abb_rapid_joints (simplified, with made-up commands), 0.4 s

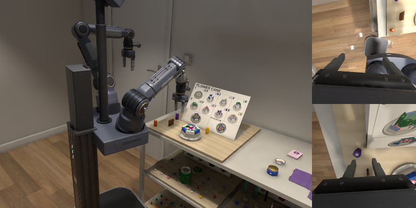R joints -19 69 8 63 -30 60 26, 563 35 105, 0 0 -100, 26 -96 0, 46. L joints 19 -19 21 112 -14 86 2, 270 269 400, 0 0 -100, 0 -100 0, 110. Torso joints 582. Base. Camera -514 -1208 776, 53 76 -36, 83 -56 4
T_ROB_R: MoveAbsJ [-19.4,68.9,8.2,63.2,-30.3,60.2,25.7], v10, fine, tool0;
T_ROB_R: g_MoveTo 45.6;
T_ROB_L: MoveAbsJ [18.8,-19.0,20.9,112.3,-13.6,85.7,2.0], v10, fine, tool0;
T_ROB_L: g_MoveTo 110.0;
Set_torso [582.0];
Set_base [0.0,0.0,0.0];

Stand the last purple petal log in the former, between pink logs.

T_ROB_R: MoveAbsJ [-22.0,73.0,7.1,57.4,-28.5,61.4,32.3], v80, fine, tool0;
T_ROB_L: MoveAbsJ [18.8,-19.0,20.8,112.3,-13.6,85.7,1.9], v10, fine, tool0;
